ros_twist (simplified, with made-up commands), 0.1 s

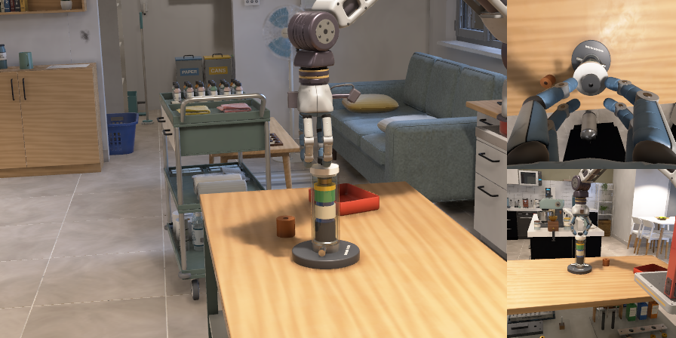R 810 308 215, 0 0 -100, 7 100 0, 39, tips 19 -28 146, 18 27 146, -18 27 146, -18 -27 146. Camera 1114 1885 572, -11 -97 -23, -99 12 -3

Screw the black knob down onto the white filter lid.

twist: {linear: {x: -0.018, y: 0.035, z: 0.007}, angular: {x: 0.00, y: 0.00, z: 2.20}}
gripper: {position: 0.039}
thumb: {thumb_x: 0.000, thumb_y: 0.000, thumb_z: 0.000}
index: {index_x: 0.000, index_y: 0.000, index_z: 0.000}
middle: {middle_x: 0.000, middle_y: 0.000, middle_z: 0.000}
ring: {ring_x: 0.000, ring_y: 0.000, ring_z: 0.000}
